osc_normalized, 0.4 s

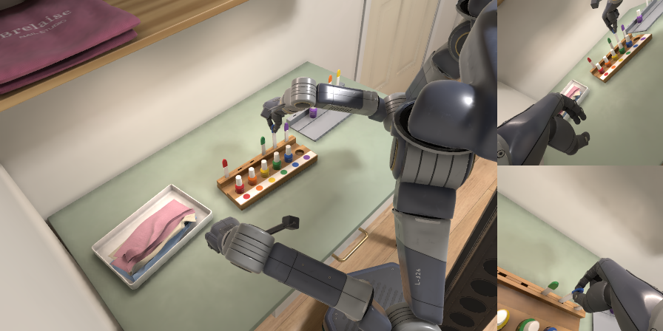R 552 -108 123, 7 -5 -100, 90 -44 9, 0, tips 15 40 124, 16 54 125, 7 45 63, -10 43 56, -22 41 51. L 394 349 158, 8 -4 -100, -86 50 -9, 21, tips 15 -28 124, 23 -65 125, 6 -65 125, -10 -40 66, -21 -39 59. Base. Camera 64 702 895, 43 -57 -70, -84 -53 -8

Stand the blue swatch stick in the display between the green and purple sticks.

[0.001, -0.001, -0.018, 0.000, 0.000, 0.000, 1.00, 0.000, 0.000, 0.000, 0.000, 0.000, 0.000, 0.000, 0.000, 0.000, 0.000, 0.000, 0.000, 0.000, 0.000, 0.000, 0.000, 0.000, 0.000, 0.000, 0.000, 0.000, 0.55, 0.000, 0.000, 0.000, 0.000, 0.000, 0.000, 0.000, 0.000, 0.000, 0.000, 0.000, 0.000, 0.000, 0.000, 0.000, 0.000, 0.000, 0.000]
